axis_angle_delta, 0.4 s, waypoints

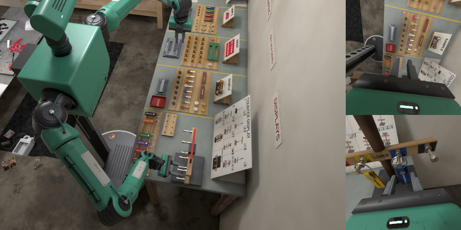R 565 -196 81, 92 1 -38, 1 -100 0, 40. L 456 377 461, -1 0 -100, 100 0 -1, 21. Base. Camera 578 -593 1299, -8 51 -85, 99 17 1

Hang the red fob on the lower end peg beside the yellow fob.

right position: -6.4 1.1 1.3; rotation: 0.00 1.00 0.00 11.3
left position: 0.0 0.0 0.0; rotation: -0.80 -0.60 -0.06 0.1
base: 0.0 0.0 0.0
